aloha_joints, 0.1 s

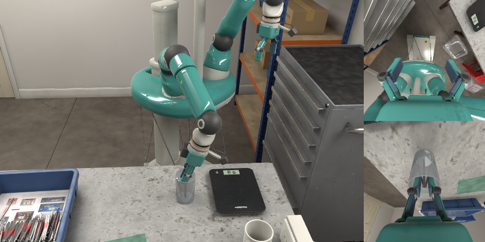R joints 32 46 63 -36 71 124, 471 -562 97, -24 -19 -95, 64 -77 -1, 17. L joints -42 35 70 -15 89 44, 437 -45 365, 0 0 -100, 0 -100 0, 96. Torso joints 520. Camera 1027 -1206 870, -56 63 -54, 75 67 1
[-0.731, 0.607, 1.220, -0.258, 1.555, 0.767, 1.00, 0.550, 0.806, 1.096, -0.633, 1.240, 2.158, 0.18, 0.520]

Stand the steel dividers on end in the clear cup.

[-0.731, 0.606, 1.221, -0.258, 1.554, 0.767, 1.00, 0.548, 0.796, 1.091, -0.630, 1.253, 2.150, 0.28, 0.520]
